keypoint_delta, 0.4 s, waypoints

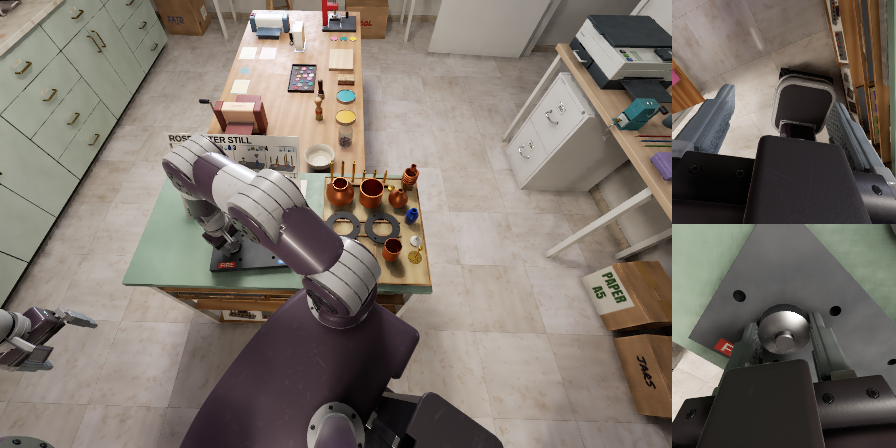R -341 833 400, 1 100 0, 58 0 82, 49. L -600 674 84, 0 100 0, 57 0 82, 94. Base. Head -55 60. Camera 872, 0 86 50, 100 0 0

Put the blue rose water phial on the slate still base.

R500502500493500489508500510 L500500501 B500500500
